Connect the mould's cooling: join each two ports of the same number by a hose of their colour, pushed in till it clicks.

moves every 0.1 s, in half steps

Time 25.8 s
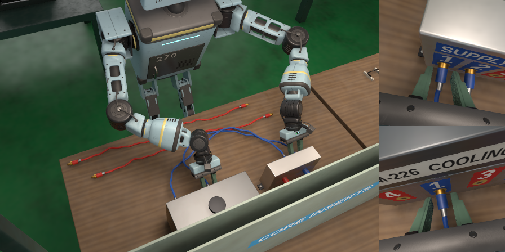C554 R532785379524579444408500461033e446733431 L625788421522582447408500461033e624716522

R487474527502502500500 L489474525
R470462537502508500500 L484462541500492500500
R452460539500514500505 L481462552502484500504
R431472531500524500500 L481472552502474500500
R418488520500534500500 L481488546500468500504
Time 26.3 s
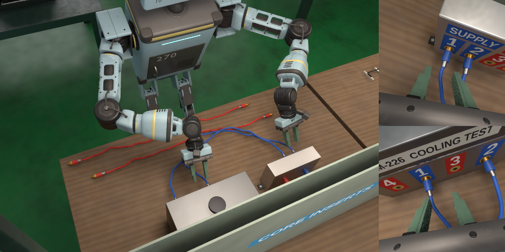C554 R520777388516579442404500473038e436730430 L621779433530582451415500448040e628712530

R410502513502538500500 L483500545500464502500e502496504
R408504513502540500506 L485502545502462502503
R408504513502540500500e453500503 L488502543502462500500
R408504515502540500500e453500505 L486504543500462500503
R408502515500540500500e453502507 L486502543500462500500
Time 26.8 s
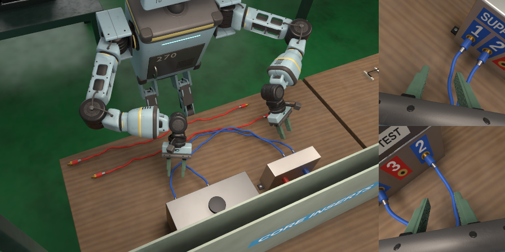C554 R495778392495580441400501509044e423731431 L617780444544582464438499422046e628712530

R410502515500538500505e455504509 L483502545502462500503
R410504515502538500500e455504509 L481504544502464500500
R410502517502540500503e455502511 L481504544502464500503
R410502517502540500500e455488509 L483504545502462500500
R410502517502538500503e453478509 L483500545500462500503
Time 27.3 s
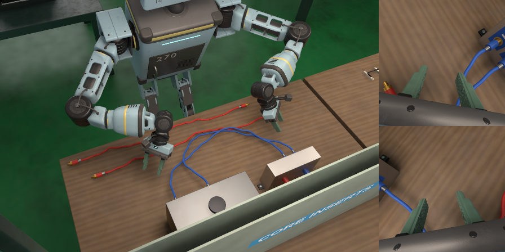C554 R471778396475581447410501544055e410731433 L612780456554582482468500405055e627713527

R410504517502538500500e452486513 L483502545500462502500
R410502519500540500503e452488517 L481502544500462500503
R410502519500540500500e452488519 L481504544502462500500
R410504519502538500503e452492521 L481504546502464500503
R412504519502538500500e451494523 L481502546502464500500
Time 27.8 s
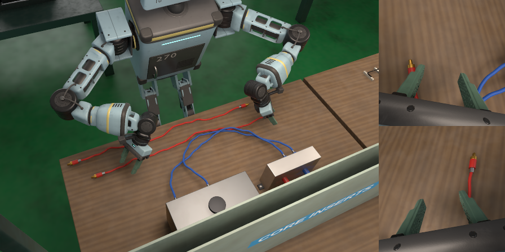C554 R447779401458582460432501573061e396727438 L608781469557582501502500400061e626715525

R412502519502538500503 L481502544500462500503
R412502519502538500500 L479502544500462502500
R414504519502538500500 L479502544502462502500
R424502516500534500500 L482502540502468500500e498500498
R436502514500528500500 L485502533500474500500e498486496
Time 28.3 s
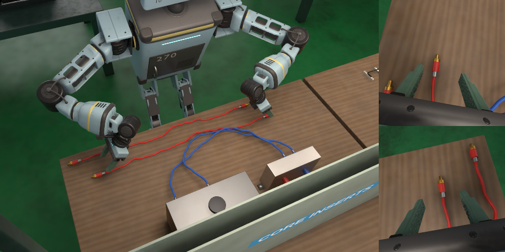C554 R425780406448582476459501591064e383725446 L603781480553583519534500406064e625718525

R461500510500518500500 L492500519500484500500e500488498
R485500505500508502503 L497502508502492500503e500496498
hold
hold
hold
hold
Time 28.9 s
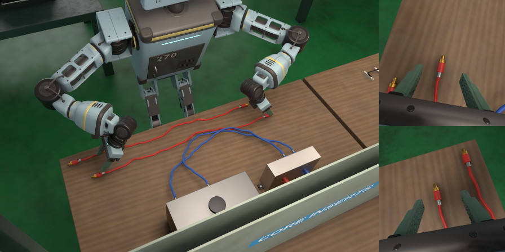C554 R421780407446582480465500594067e381724448 L602781482552583522539500408067e625716524

R491530485502498500462 L514530505500502500462
R483558470502494500500 L525558511
R483566472 L527566511
R486556482 L519554508
R489548491498498500500 L512546505
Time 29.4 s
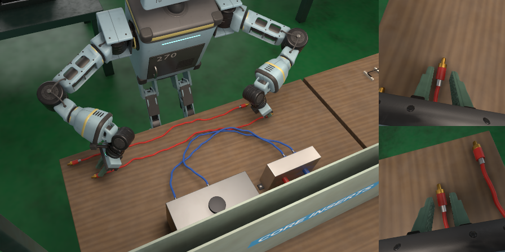C554 R418792402446582479463499593029e382728448 L607793484552583522538500408029e626721527

R492538495 L508538505
R498520498 L504522502
R500508500
hold
R500500500500500498471 L500500498498500500471
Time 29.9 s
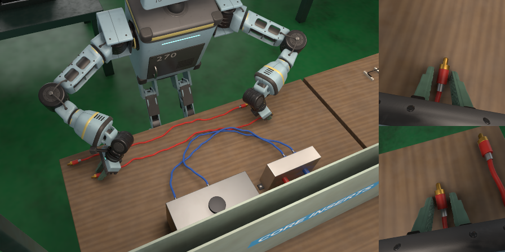C554 R417798401447582478462500592029e382730448 L608799484552583522538500408029e626724527

hold
R500500500502500500500 L500500498
hold
hold
hold
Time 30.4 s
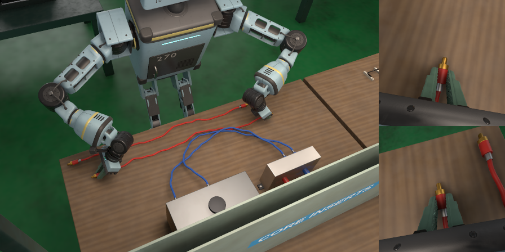C554 R417798401447582479462500592016e382730448 L608798484552583521538500408016e626724527

R517482496500490500500 L499478488500510500500e501482494
R533460491500480500500 L499456474500520500500
R549442489500472500500 L496442463500530500500
R562438486500468500500e516480482 L494442457502536500500
R574448485500464500500 L493452451500538500500
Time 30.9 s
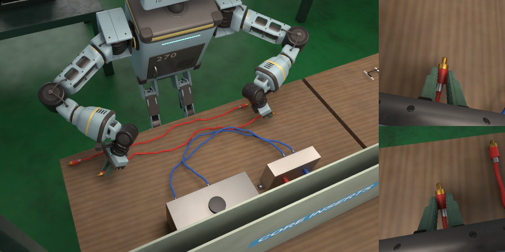C554 R427787399452582469445500583016e384727446 L607788477555583511519500402016e626717526

R580464488500462500500 L491468449500538500500
R585482491500462500500 L489482449500538500500
R587490491500462500500 L489488449500538500500
R589494491500462500500 L487494448500536500500e493488485
R589494491500462498500 L487496448498536500500e493486485
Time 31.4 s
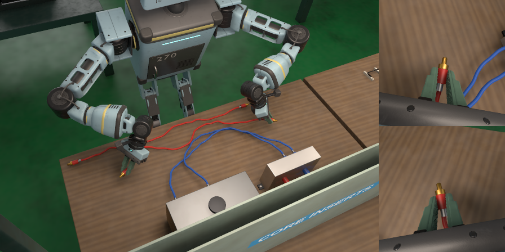C554 R450781396466582454419499559015e394727439 L604782463556583492484501401016e624713522

R589496491500462498500 L485496448498538502500
R589496493500462500500e544498478 L485496448500538502500
R591492493498460500500 L487494448500538500500
R591494493500460498500 L487494448500538500500
R591496495500462498500 L485494450498538500500
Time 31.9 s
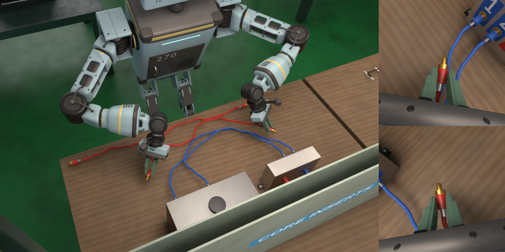C554 R474780394485582445404500526015e406728434 L600781450549583473451501413016e623711519

R591494495500462500500 L483494448498538500500
R591494495500462500500 L485496450500538500500
R591494493500462500500e546494487 L485496450500538500500e497490492
R589496493500462500500e545492489 L487498448498538502500e495490491
R584500488500462500500e541494492 L491502447500536502500
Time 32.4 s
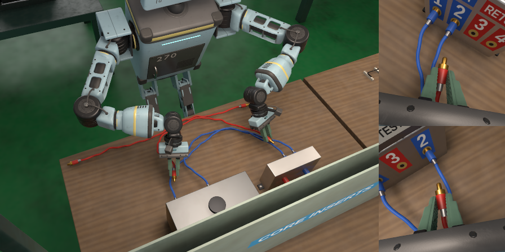C554 R498778392504582443400499491016e419727430 L596781436536583458424500435016e622710517

R569512473500462498500 L500510442500536500500
R552524459500464498500 L508522441498534500500
R535528455500470500500 L511526449498530500500
R524522462500478500500 L512522459500522500500
R510514479500488498500 L508512479500512500500
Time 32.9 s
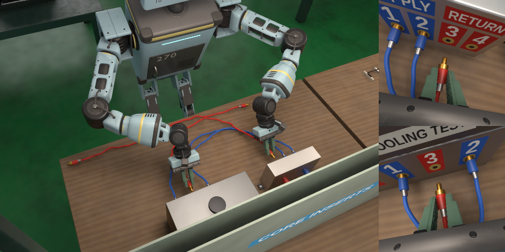C554 R512783383521582447407499462016e426728430 L598785422523583450409500459016e619712513

hold
L500500500
hold
R500502496 L502502498
R505506486498500500500 L507506489
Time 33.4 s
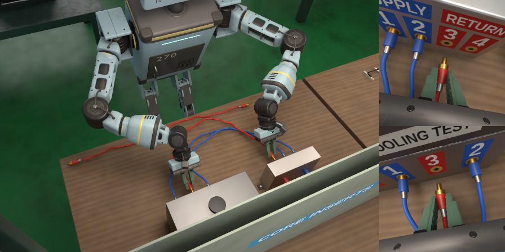C554 R512784382523582447408500461016e425729430 L598786421522583449408500461016e619713513

R510510477 L510512477498500500500
R513508473498500500500 L511510473
R513502473 L513502473
R508498479 L510498479
R508498485 L506500484
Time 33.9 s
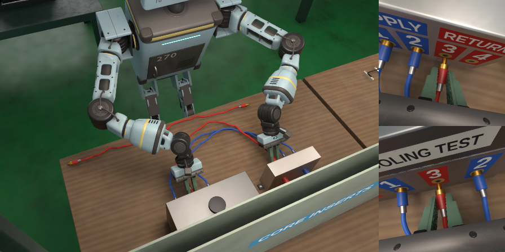C554 R515785375523581446408500461016e430729430 L601788414522583448408500461016e617714510

R506500484 L505500486
R506500484 L505500486
L505500488e493494489
L503500490
hold
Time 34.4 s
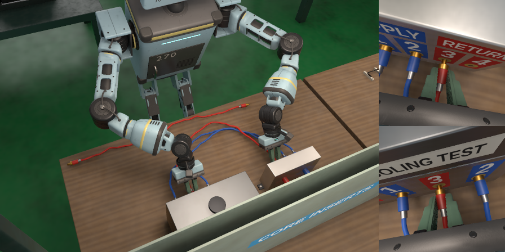C554 R516785374523581447408500461016e432730430 L602787413522583449408500461016e615714508

hold
R506500484 L508500485
R508500477 L510500479
R509500471 L513500475
R509500469 L515500471
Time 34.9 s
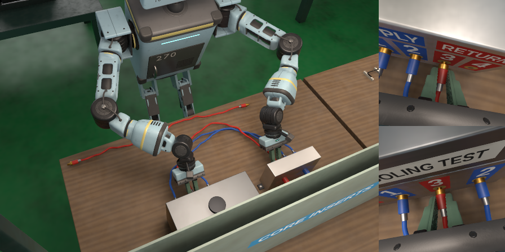C554 R516785373522582447408500461016e433729430 L602787412522584450408500461016e615714507

R512500463 L518500466
R512500459 L520500462
R512498459 L520500462
hold
hold
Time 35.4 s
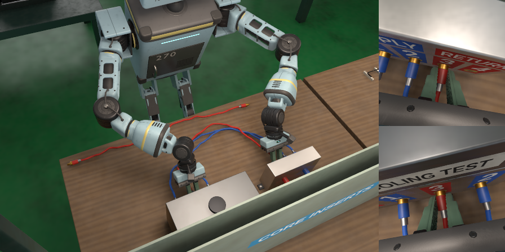C554 R517785371522583449408500461016e436729430 L603787411521584451408500461016e613715506

hold
R506500479 L512500477
R503500486 L507500487
R500500496e488494499 L503502494
R498500502 L498502502
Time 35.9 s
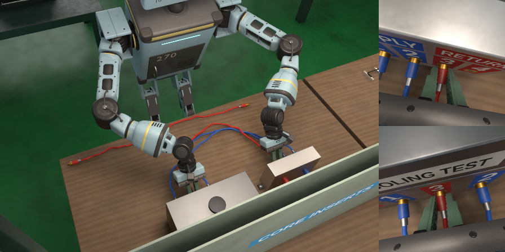C554 R517785371523581447408500461016e434729429 L603787410522584449408500461016e614714507

R498500504 L498502504
R498500504498500500500
hold
hold
R500498502500500500500 L500498502 B500500500
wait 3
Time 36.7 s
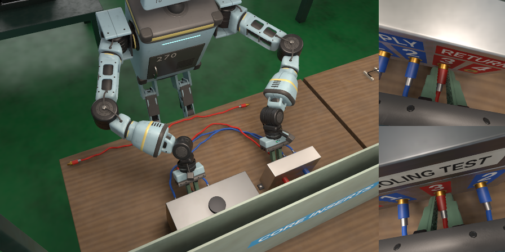C554 R517785371523581445408500461016e433729429 L603788411522583448408500461016e615714507

R500498502500500500517 L500498502500500500517
hold
hold
hold
R496496504 L498498502
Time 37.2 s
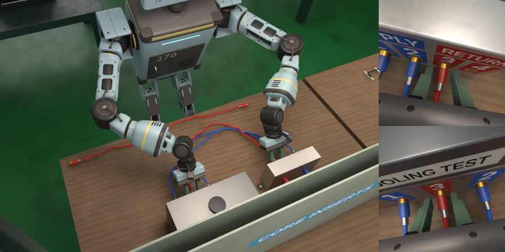C554 R517785371523581445408500461033e433729429 L603787411522583448408500461033e615714508

R490484515 L493488513
R483470528502502500500 L487474525
R470460539502506500500 L486464535500498500500
R452462541500514500504 L484466543500492502503
R430480537500524500500 L481476552502484502500
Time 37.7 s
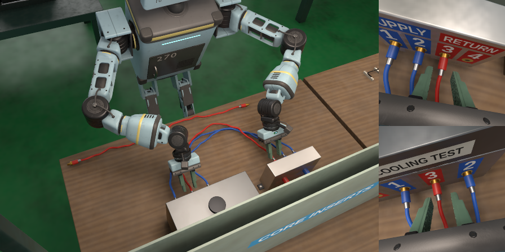C554 R510777379520581445406500465036e425726429 L600781418523583449409500459036e619711513

R412496531500534500504 L478486560504478502500e512486519
R406502531500536500500 L479496564504474502500e510490517
R406502531500536500500 L479502564502472504505e509496515
R406504531502536500500 L481504564504472504500
R406504531502536500505 L482504562504472504503
